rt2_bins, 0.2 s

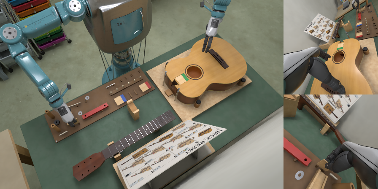R 432 -510 74, 0 -1 -100, 100 -1 0, 0, tips 15 38 124, 25 51 126, 6 52 125. L 461 303 229, 0 0 -100, -71 71 0, 96, tips 15 12 123, 21 -106 124, 4 -106 125. Base. Camera 919 -389 1089, -38 24 -89, 52 85 0

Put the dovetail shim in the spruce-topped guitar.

0 128 128 140 128 128 128 255 128 128 128 128 128 128 128 128 128 128 128 128 128 128 128 0 128 128 128 128 128 128 128 128 128 128 128 128
